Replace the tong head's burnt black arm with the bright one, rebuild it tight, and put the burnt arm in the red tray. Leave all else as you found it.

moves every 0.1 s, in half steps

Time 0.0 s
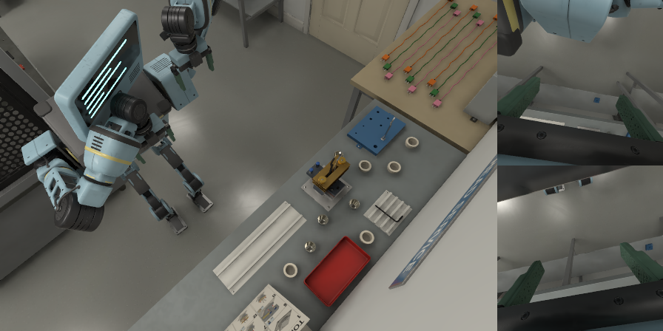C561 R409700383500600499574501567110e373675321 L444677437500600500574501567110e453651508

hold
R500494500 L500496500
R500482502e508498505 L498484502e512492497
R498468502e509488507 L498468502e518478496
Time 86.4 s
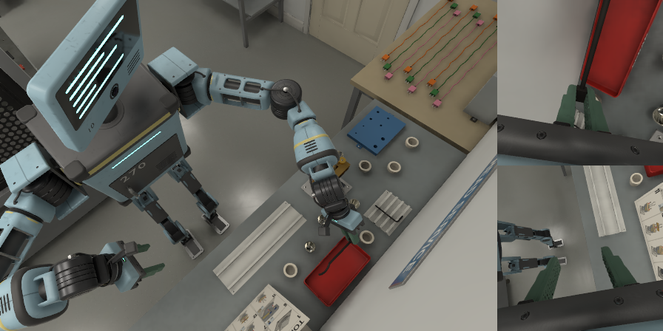C561 R422693296537586534569500428060e329665259 L563731310540581458444558559013e515676406

L516518483
L507506493
hold
hold
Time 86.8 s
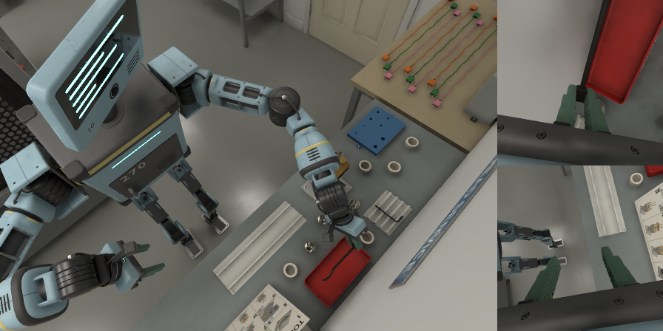C561 R422693296537586535569500428060e329665259 L565734308540581457444559559013e514678403

L500522502502500502500
L502548502506500505500
L500568502507500507500
L500572502507498509500
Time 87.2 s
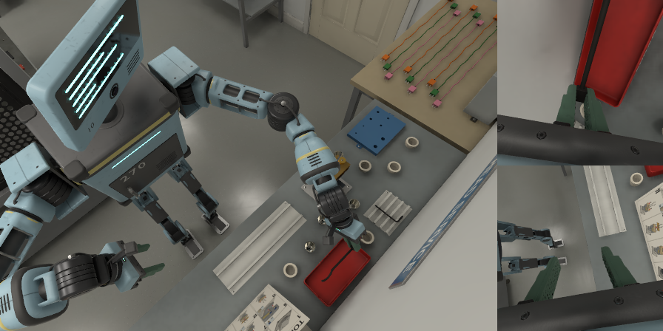C561 R422693296537586535569500428060e329665259 L565743309538584460442555561013e512682399

L500576504507498507500
L500572502506500505500
L500560500
L500544500
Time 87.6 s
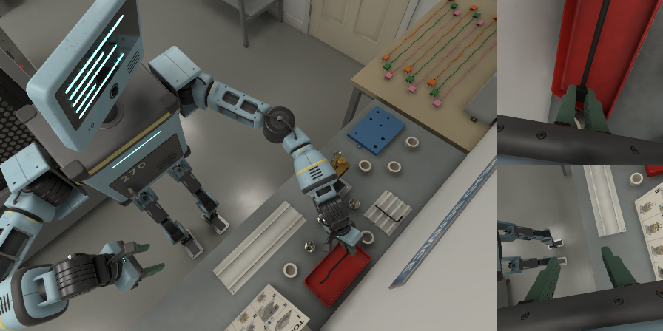C561 R422693296537586535569500428060e329665259 L565758309535587464440550563013e509690394

L500532500
L500524500
hold
L500504500500500500515
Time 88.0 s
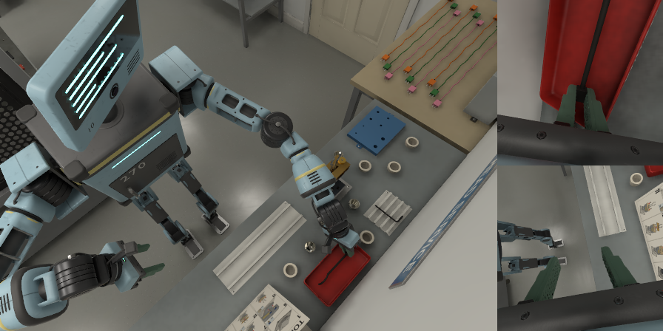C561 R422693296537586535569500428060e329665259 L565764309535587464440550563013e507693392

L500500500500500500509
hold
hold
hold
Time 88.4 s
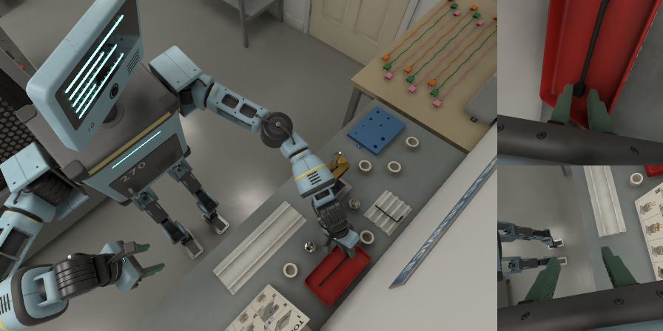C561 R422693296537586535569500428060e329665259 L565764309535587464440550563022e507693392

hold
L495482508
L487464515
L480450522
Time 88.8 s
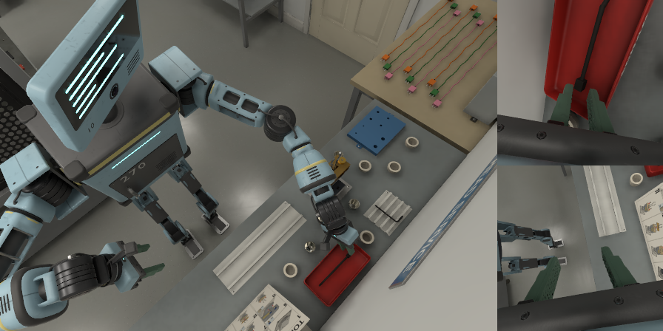C561 R422693296537586535569500428060e329665259 L563759311535586464440550562022e510690396

L473446528500500502506
L469440533
L464438537500500500507
L460436543
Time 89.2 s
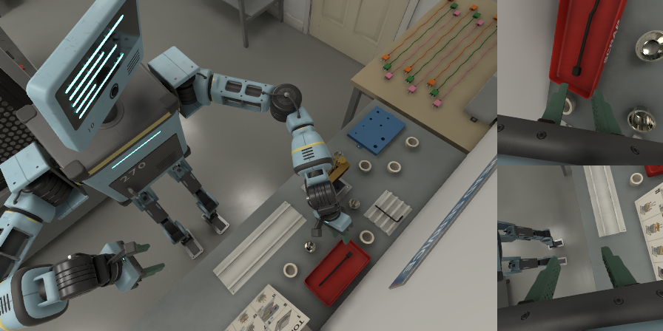C561 R422693296537586535569500428060e329665259 L556745319535586464440551562035e515682410

L456434546502500500507e512456565
L453432550e508456563
L453432548500500502506e506462561
L458442544
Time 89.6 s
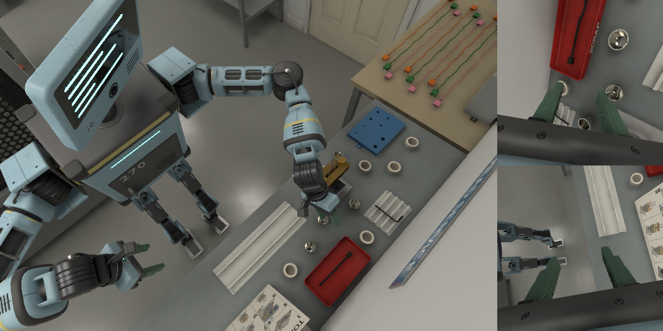C561 R422693296536586535569500428060e329665259 L546731329535586464440551562048e518673424

L464448539
L473458528
L482476518
hold
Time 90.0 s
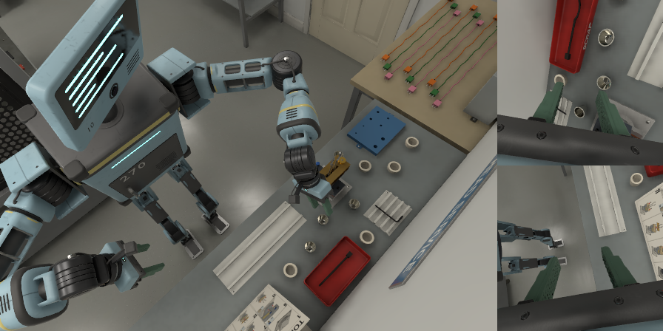C561 R422693296537586535569500428060e329665259 L541723335535586464440550562048e518670432

L498498502502502500505
hold
L500498498500500500497
hold
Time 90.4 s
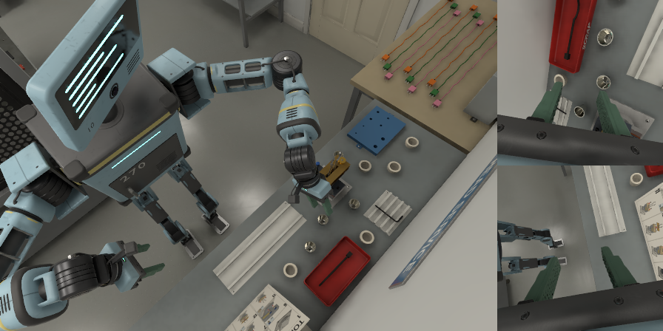C561 R422693296537586535569500428060e329665259 L541723335534587464440550563050e518670432

hold
hold
hold
hold
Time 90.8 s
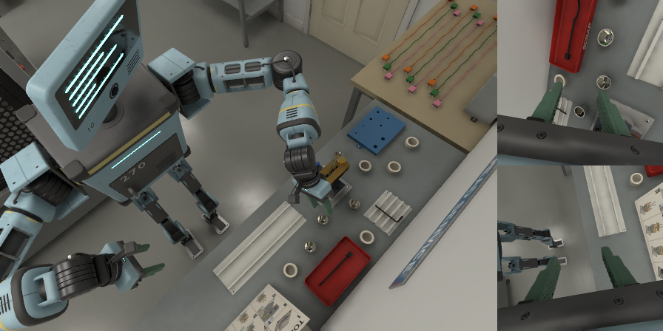C561 R422693296537586535569500428060e329665259 L541723334534587464440550563050e518670431

hold
hold
hold
hold
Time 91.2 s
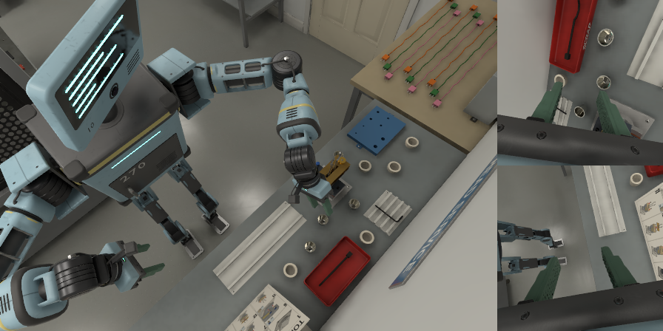C561 R422693296537586535569500428060e329665259 L541723334534587464440550563050e518670431

done
